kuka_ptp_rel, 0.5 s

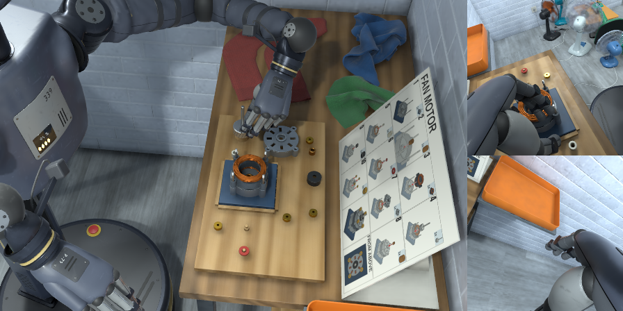R joints 98 76 -65 136 -97 93 -121, 404 -271 277, 0 0 -100, 100 0 0, 96, tips 15 -12 123, 21 106 124, 4 106 125, -13 107 122, -28 104 102. L joints 54 60 -44 97 116 -91 -32, 433 255 144, -39 -12 -91, -27 96 -1, 26, tips 15 -24 124, 24 -66 125, 6 -65 125, -10 -40 66, -21 -39 59. Torso joints 630. Camera 721 -523 1049, -24 58 -78, 92 38 0

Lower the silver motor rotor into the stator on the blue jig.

R: PTP_REL {A1 0.13, A2 -0.07, A3 0.08, A4 -0.07, A5 0.14, A6 0.14, A7 -0.01}
L: PTP_REL {A1 0.26, A2 1.92, A3 -1.91, A4 -9.12, A5 9.29, A6 -10.09, A7 -0.81}
L: GRIP(21.6)
L: SET_thumb({thumb_x -0.2, thumb_y -1.3, thumb_z 0.2})
L: SET_index({index_x -0.1, index_y -0.4, index_z 0.1})
L: SET_middle({middle_x -0.2, middle_y -1.2, middle_z 0.1})
L: SET_ring({ring_x 0.2, ring_y 0.0, ring_z -0.4})
L: SET_little({little_x 0.4, little_y 0.1, little_z 0.3})
SET_torso({t1 -0.9})
